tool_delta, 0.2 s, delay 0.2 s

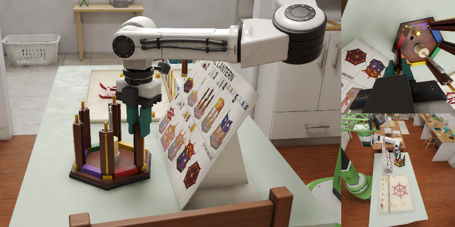R -64 429 906, 1 100 0, -88 1 48, 22. Base. Camera 557, 1 39 92, 100 -2 0

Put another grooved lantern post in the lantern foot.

R500500500500500500517 B500500500
